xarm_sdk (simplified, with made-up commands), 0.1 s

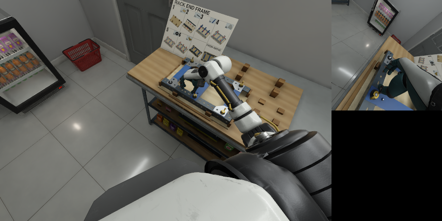R 472 -369 102, 0 0 -100, 89 45 0, 40, tips 21 21 124, 24 76 125, 6 76 125, -10 40 66, -21 39 59. Base. Head -26 57. Camera 54 -34 709, 48 -23 -84, -44 -90 0
arm.set_servo_cartesian([472.2, -369.3, 101.8, 179.8, -0.2, 116.7])
arm.set_gripper_position(357)
arm.move_thumb(20.6, 21.0, 124.0)
arm.move_index(24.2, 76.2, 125.1)
arm.move_middle(6.3, 76.4, 125.5)
arm.move_ring(-10.3, 40.3, 65.6)
arm.move_little(-21.1, 39.1, 59.3)
base.move(0.0, 0.0, 0.0)
head.move(-25.9, 57.3)

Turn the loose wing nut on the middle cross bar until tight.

arm.set_servo_cartesian([464.7, -382.3, 101.1, 180.2, 0.1, 121.2])
arm.set_gripper_position(347)
arm.move_thumb(13.6, 22.0, 124.0)
arm.move_index(24.2, 76.0, 125.1)
arm.move_middle(6.4, 76.3, 124.9)
arm.move_ring(-10.3, 40.2, 65.6)
arm.move_little(-21.6, 39.0, 59.5)
base.move(0.0, -0.2, 0.0)
